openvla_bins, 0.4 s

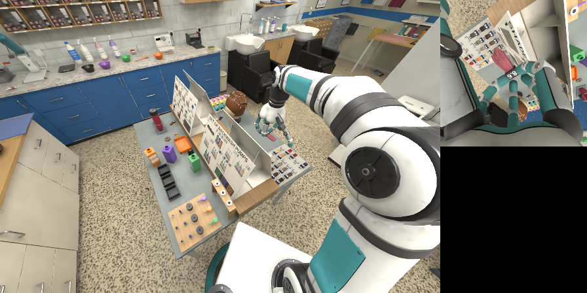R 213 -66 674, 0 64 77, -63 -59 50, 93, tips 0 -119 127, 17 -3 143, 14 18 147, -14 18 146, -17 -3 143. Base. Head 25 50. Camera 903, 0 -64 -77

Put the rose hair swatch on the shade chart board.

128 128 128 128 128 128 151 128 128 128 128 128 128 128 128 128 128 128 128 128 128 128 191 91 128 128 128
